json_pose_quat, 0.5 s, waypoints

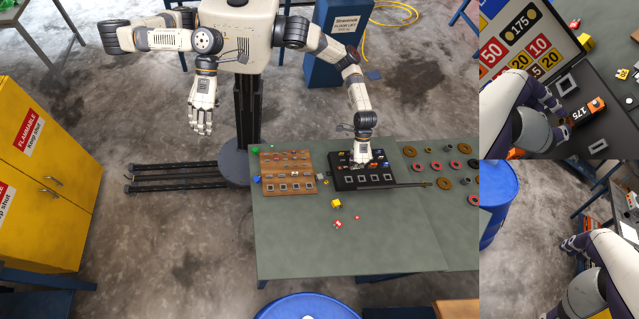R 520 18 1380, 0 0 -100, 100 0 0, 96, tips 15 -12 123, 21 106 124, 4 106 125, -13 107 122, -28 104 102. L 342 574 957, 0 0 -100, -97 -23 0, 0, tips 14 -37 124, 17 -59 125, 6 -44 66, -10 -40 58, -21 -40 53. Base. Camera 1008 240 2019, -48 -14 -86, -22 98 -4
{"right": {"position": [0.520, 0.018, 1.380], "rotation": [0.000, -0.707, -0.707, -0.001], "gripper": 0.096, "thumb": [0.015, -0.012, 0.123], "index": [0.021, 0.106, 0.124], "middle": [0.004, 0.106, 0.125], "ring": [-0.013, 0.107, 0.122], "little": [-0.028, 0.104, 0.102]}, "left": {"position": [0.342, 0.574, 0.957], "rotation": [0.000, 0.784, -0.620, -0.001], "gripper": 0.000, "thumb": [0.014, -0.037, 0.124], "index": [0.017, -0.059, 0.125], "middle": [0.006, -0.044, 0.066], "ring": [-0.010, -0.040, 0.058], "little": [-0.021, -0.040, 0.053]}, "base": [0.000, 0.000, 0.000]}

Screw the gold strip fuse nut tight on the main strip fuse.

{"right": {"position": [0.521, 0.019, 1.380], "rotation": [0.000, -0.707, -0.707, 0.000]}, "left": {"position": [0.342, 0.575, 0.955], "rotation": [0.003, 0.578, -0.816, 0.000], "thumb": [0.017, -0.052, 0.118], "index": [0.019, -0.043, 0.119], "middle": [0.006, -0.045, 0.063], "ring": [-0.011, -0.041, 0.057], "little": [-0.021, -0.041, 0.051]}}
